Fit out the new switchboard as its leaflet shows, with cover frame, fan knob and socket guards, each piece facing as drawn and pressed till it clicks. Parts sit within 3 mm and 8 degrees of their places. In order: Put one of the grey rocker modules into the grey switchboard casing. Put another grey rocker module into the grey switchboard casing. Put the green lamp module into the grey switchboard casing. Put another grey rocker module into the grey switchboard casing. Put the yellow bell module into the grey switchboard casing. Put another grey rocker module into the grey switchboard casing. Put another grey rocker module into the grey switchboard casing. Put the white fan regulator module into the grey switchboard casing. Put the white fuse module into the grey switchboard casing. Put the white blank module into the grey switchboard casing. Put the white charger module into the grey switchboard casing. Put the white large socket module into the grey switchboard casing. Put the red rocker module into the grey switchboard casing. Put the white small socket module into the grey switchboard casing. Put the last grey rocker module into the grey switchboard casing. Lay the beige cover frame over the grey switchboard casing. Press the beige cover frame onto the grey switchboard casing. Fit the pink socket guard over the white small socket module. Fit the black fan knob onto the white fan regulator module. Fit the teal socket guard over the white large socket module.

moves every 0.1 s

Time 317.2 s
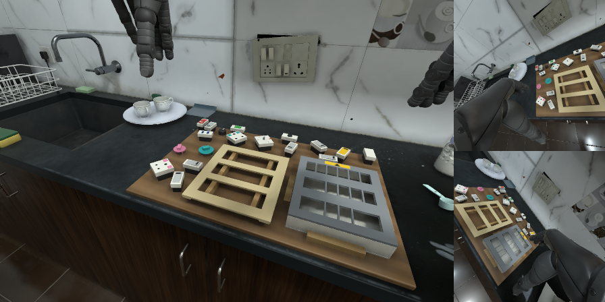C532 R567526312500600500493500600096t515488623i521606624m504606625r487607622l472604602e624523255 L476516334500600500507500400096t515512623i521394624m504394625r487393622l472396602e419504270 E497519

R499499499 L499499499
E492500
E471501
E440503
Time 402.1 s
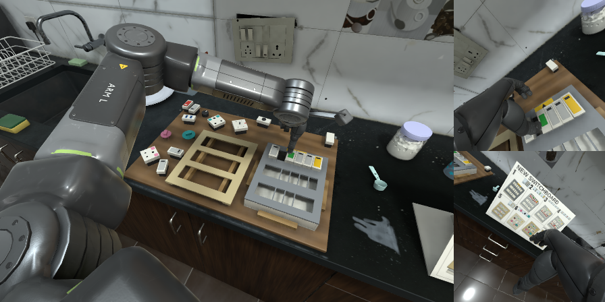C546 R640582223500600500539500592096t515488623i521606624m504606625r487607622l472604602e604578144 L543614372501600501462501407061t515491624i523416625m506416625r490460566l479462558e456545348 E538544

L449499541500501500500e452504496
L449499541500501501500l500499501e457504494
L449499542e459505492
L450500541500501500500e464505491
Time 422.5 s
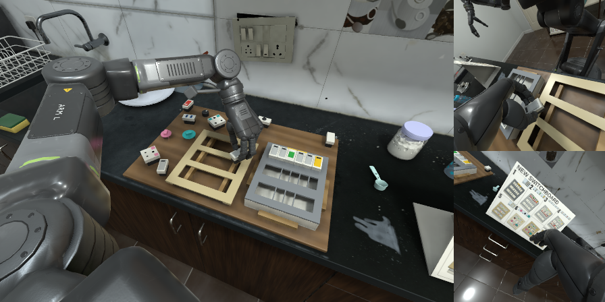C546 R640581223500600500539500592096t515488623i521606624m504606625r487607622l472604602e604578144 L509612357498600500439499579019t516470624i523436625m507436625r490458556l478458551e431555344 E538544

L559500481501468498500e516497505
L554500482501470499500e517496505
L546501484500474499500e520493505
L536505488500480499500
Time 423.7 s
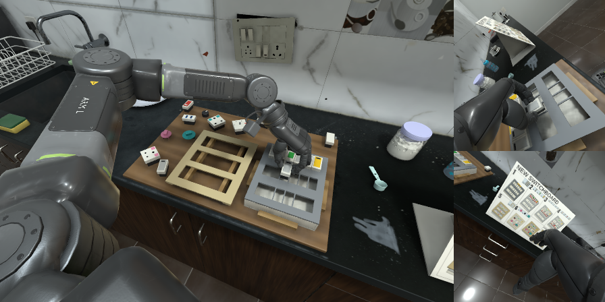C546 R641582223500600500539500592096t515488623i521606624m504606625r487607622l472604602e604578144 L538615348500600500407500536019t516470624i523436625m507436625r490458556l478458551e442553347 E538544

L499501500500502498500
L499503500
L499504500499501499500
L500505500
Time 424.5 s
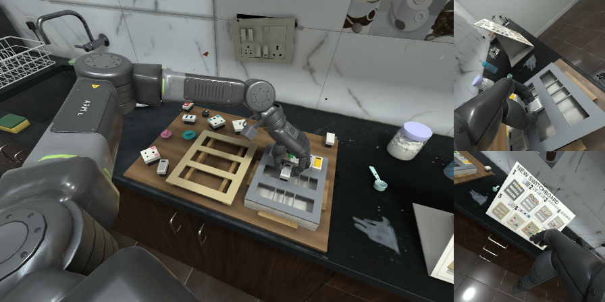C546 R641582223500600500539500592096t515488623i521606624m504606625r487607622l472604602e604578144 L538618347502600499408502538019t516470624i523436625m507437625r490458556l478458551e442555347 E538544

L500501501
hold
Lt503475491i499512496m498513495r500499500
L500503500t504471488i498514495m498515493
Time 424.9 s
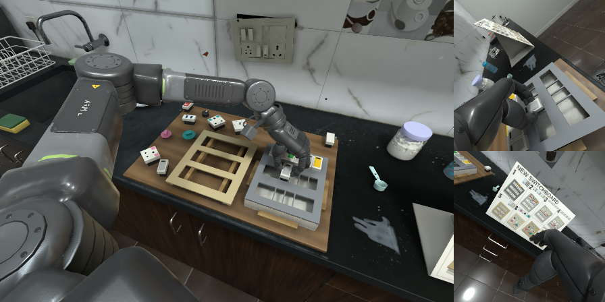C546 R641582223500600500539500592096t515488623i521606624m504606625r487607622l472604602e604578144 L538618348502600499408502538019t516470624i524436625m506437625r490457556l478458551e442555347 E538544

L500506500500500501500t504470488
L500507501
L500508501
L500507501
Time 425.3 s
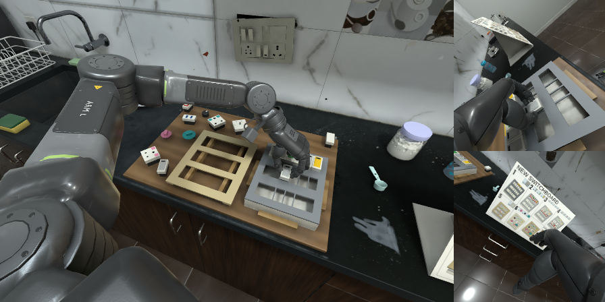C546 R641582223500600500539500592096t515488623i521606624m504606625r487607622l472604602e604578144 L538620348501600499408501538019t516470624i523437625m505437625r490457556l478458551e442556348 E538544

L499508501
L499509501
L499510501
L500512501
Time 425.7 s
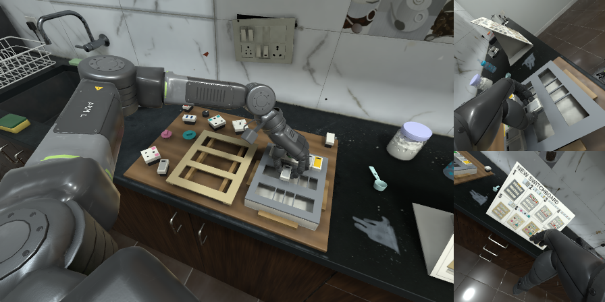C546 R641582223500600500539500592096t515488623i521606624m504606625r487607622l472604602e604578145 L539621348501600500408501538018t516470624i523437625m505437624r490457556l478458551e443556348 E538544

L500513501
L499514501
L499513501t503469487
L499515501
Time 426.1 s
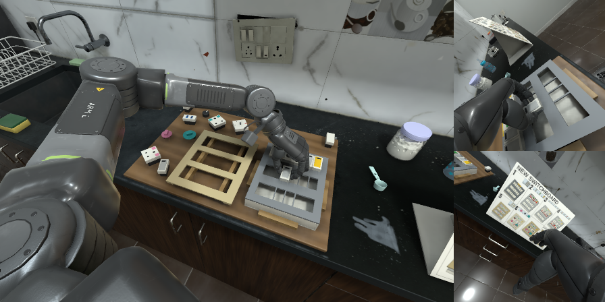C545 R641582223500600500539500592096t515488623i521606624m504606625r487607622l472604602e605578145 L539622348502600500408502538018t516471624i523437625m505438624r490457556l478458551e443557348 E538544

L499517501
L499519501
L500500502500500500500
L499500502499500501500
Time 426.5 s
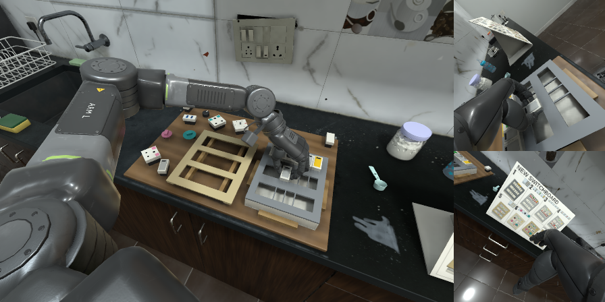C546 R641582223500600500539500592096t515488623i521606624m504606625r487607622l472604602e604578145 L539622348502600500408501539019t516471624i523438625m505438624r490457556l478458551e443557348 E538544

hold
hold
hold
hold
L499501501t502477492i499509497m500510496
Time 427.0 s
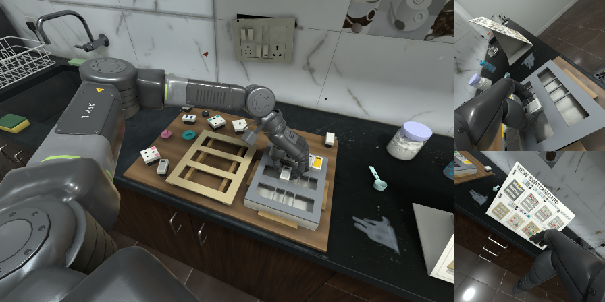C546 R641582223500600500539500592096t515488623i521606624m504606625r487607622l472604602e604578144 L539622348501600499408502538019t516471624i523438625m505438624r490457556l478458551e442558348 E538544

L499500501t500493498i500503499m500503499
Lt500501500i500499500m500499500
Lt500501500i500499500m500499500
Lt500501500i500498500m500498500
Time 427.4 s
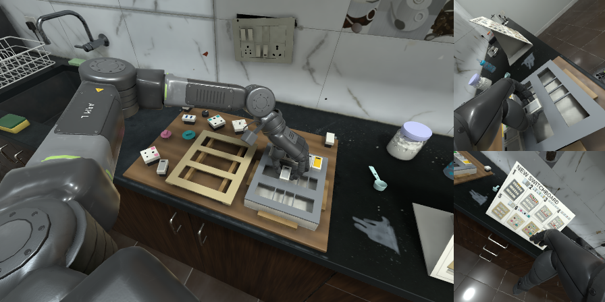C546 R640582223500600500539500592096t515488623i521606624m504606625r487607622l472604602e604578144 L538622347501600499408502538023t516474624i523436625m505436624r490457556l478458551e442558348 E538544

L499499501t500502500i500498500m500498500
L499494501t500506500i500493500m500493500r500501502l500501501
L499487502t500507500i500492500m500492501
L498481505500499500500t500505500m501493501r500502506l500502505
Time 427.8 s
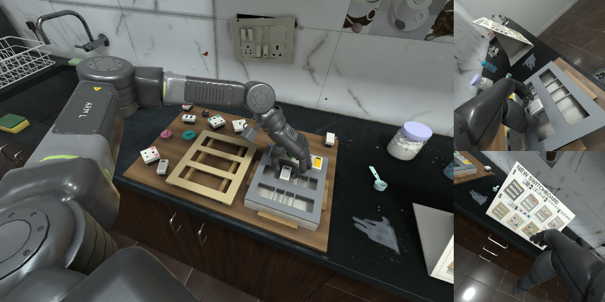C546 R641582223500600500539500592096t515488623i521606624m504606625r487607622l472604602e604578144 L538619348501600499408502538036t515479624i523428625m505429625r490458558l478459552e442557347 E538544

L494480511500497500500t500502500r500501504l500501504
L489487521500494500500
L484494532500490501500r500500502l501500502e488494497
L479499544500487501500
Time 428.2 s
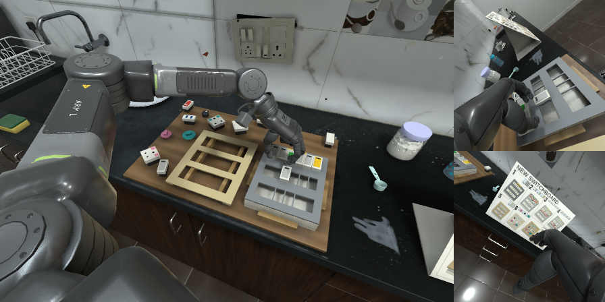C546 R641582223500600500539500592096t515488623i521606624m504606625r487607622l472604602e604578144 L533614357501600499404501528039t515480624i523427625m506427625r490459563l478460557e438555347 E538544

L474499553500485500500r500500502l500500502
L471500557500484500500r500500502l500500502
L471500558500483501500r500500502
L472500559500483501500e495499498
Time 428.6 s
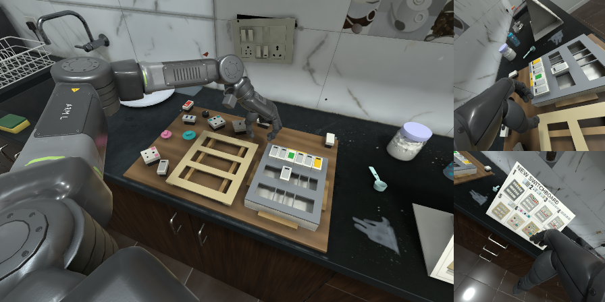C546 R641582223500600500539500592096t515488623i521606624m504606625r487607622l472604602e604578144 L522614380500600499400500505039t515480624i523427625m506427625r490459565l478461559e433556345 E538544

L473500557501484501500r500501501l500500501e500498500
L474501554501485501500e502500500
L476505550501485501500e505504501
L480512540501488500500e507506502
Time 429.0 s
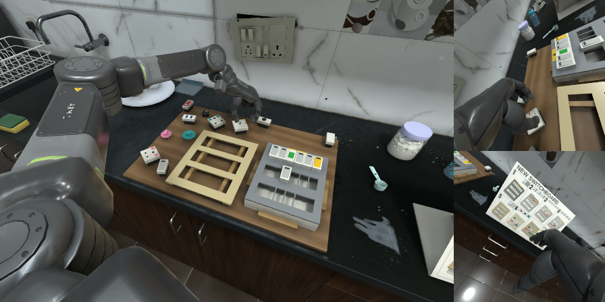C546 R641582223500600500539500592096t515488623i521606624m504606625r487607622l472604602e604578144 L511615401500600499401500484039t515480624i523427625m506427625r490460566l478461559e434556345 E538544

L486517529501492500500
L492516516501496500500
L497511507501498500500
L499505502
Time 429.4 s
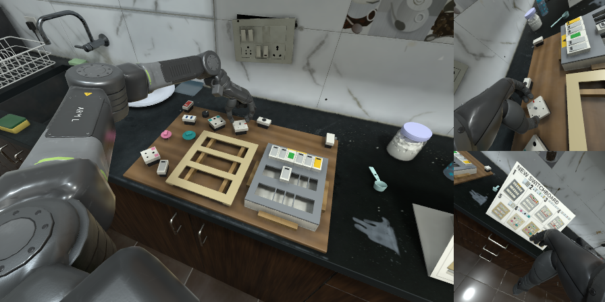C546 R641582223500600500539500592096t515488623i521606624m504606625r487607622l472604602e604578144 L508622407500600500402500479039t515480624i523427625m506427625r490460566l478461559e436559346 E538544

hold
hold
hold
Lt500506500i500493500m500493500
Lt500510500i500489500m500489500
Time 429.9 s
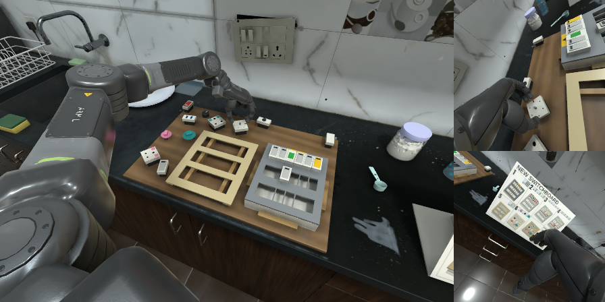C546 R641582223500600500539500592096t515488623i521606624m504606625r487607622l472604602e604578144 L508622407500600500402500479045t515483624i523423625m506423625r490460566l478461559e436559346 E538544

hold
hold
hold
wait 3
L500501500
